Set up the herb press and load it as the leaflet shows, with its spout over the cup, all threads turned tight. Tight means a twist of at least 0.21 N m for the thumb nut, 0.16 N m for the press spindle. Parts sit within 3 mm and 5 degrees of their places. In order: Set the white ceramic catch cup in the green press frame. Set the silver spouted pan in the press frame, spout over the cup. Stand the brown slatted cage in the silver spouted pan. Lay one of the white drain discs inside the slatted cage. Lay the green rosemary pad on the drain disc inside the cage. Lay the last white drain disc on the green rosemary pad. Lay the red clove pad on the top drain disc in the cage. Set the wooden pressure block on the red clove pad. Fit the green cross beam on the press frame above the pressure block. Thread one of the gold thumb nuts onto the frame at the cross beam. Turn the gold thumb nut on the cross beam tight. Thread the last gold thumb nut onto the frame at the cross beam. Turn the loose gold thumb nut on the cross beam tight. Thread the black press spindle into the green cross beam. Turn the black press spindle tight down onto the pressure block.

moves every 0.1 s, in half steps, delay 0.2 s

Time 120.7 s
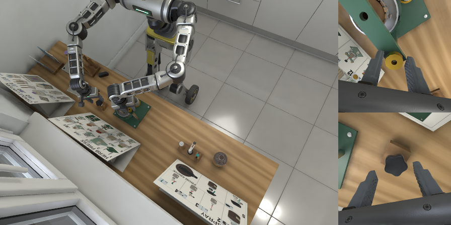C568 R350760370501600500400501490060e351683439 L412738343500600500589500546036e481685364

L498500501500392500500
L500500500500390500500
L500500500500390500500
L500500500498390501500
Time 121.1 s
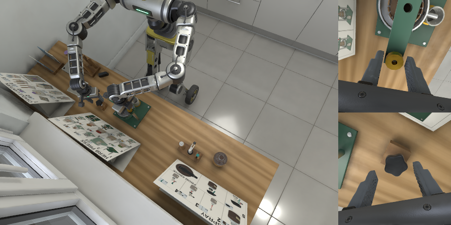C568 R350760370501600500400501490060e351683439 L412738343500600500536500593036e481686364

L500500500498390501500
L500500500500390500500
L500500500500392500500
L500500500500392500500
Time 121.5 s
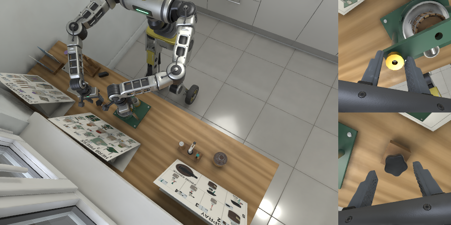C568 R350760370501600500400501490060e351683439 L412738343500600500454500589036e481688364

L500500500500390500500
L500500500500390500500
L500500500500390500500e498516504
L500500500500390500500
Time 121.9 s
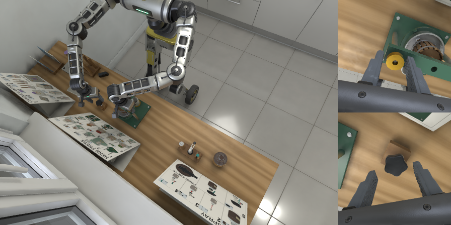C568 R350760370501600500400501490060e351683439 L412738343500600500403500526036e481689364

L500502500500392500500
L500500500500392500500
L500500500500390500500
L500500500499390498500
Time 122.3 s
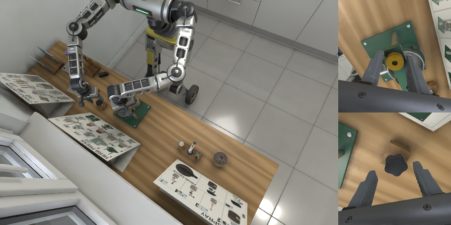C568 R350760370501600500400501490060e351683439 L412739343500600500416500446036e480692365

L500500500500398500483
L498500501500436500500
L500500500500476500500
hold
